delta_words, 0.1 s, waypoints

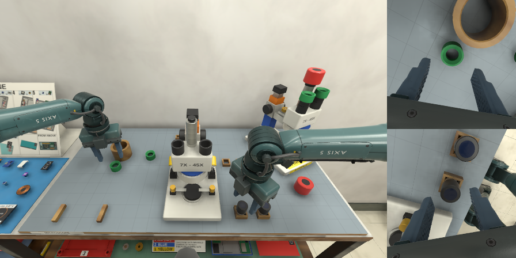R 143 445 256, 0 100 0, 51 0 -86, 50. L -295 447 426, 0 100 1, 96 0 27, 57. Base. Head -2 38. Camera 1332, 0 61 79, 100 0 0

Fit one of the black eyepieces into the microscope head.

R left 1 down 32 L right 1 up 1 cw 1 B500500500 E498500
